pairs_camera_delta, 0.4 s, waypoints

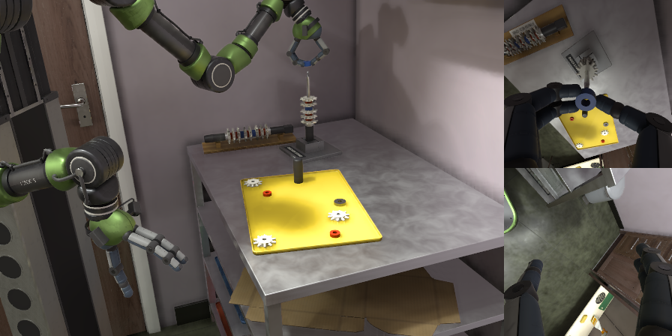R -187 199 924, 60 79 14, 74 -48 -48, 126, tips 0 -75 146, 12 74 147, -12 74 147. L 179 -325 1595, 8 92 39, 96 4 -28, 16, tips 0 16 127, 12 -17 130, -12 -17 130. Base. Camera 1435, -7 -92 -39

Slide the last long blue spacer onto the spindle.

R: position x=+0 y=+0 z=+0 rotation rx=-0.4 ry=-0.4 rz=+0.3 index index_x=+0 index_y=+0 index_z=+0 middle middle_x=+0 middle_y=+0 middle_z=+0 | L: position x=+2 y=+24 z=+11 grip=-14 thumb thumb_x=+0 thumb_y=-2 thumb_z=-1 index index_x=+0 index_y=+5 index_z=-2 middle middle_x=+0 middle_y=+3 middle_z=+0 | base forward=+0 left=+0 turn_left=+0.0
